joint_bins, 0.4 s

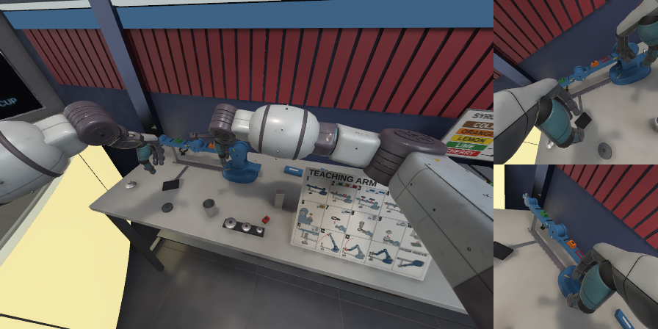R joints 103 19 -85 97 48 -79 69, 751 134 1049, 1 -1 -100, 98 20 1, 34, tips 21 31 153, 29 85 155, 6 85 155. L joints 72 73 -46 119 60 -73 43, 658 381 1080, -1 0 -100, -100 -1 1, 30, tips 21 -32 153, 30 -83 155, 5 -83 155. Torso joints 500. Base. Head 3 39. Camera 188 5 1479, 78 4 -63, 5 -100 0

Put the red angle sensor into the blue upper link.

117 170 121 171 129 159 97 73 128 128 128 128 128 128 128 128 128 129 128 128 128 128 128 128 65 128 128 128 128 128 128 128 128 128 127 128 128 128 128 128
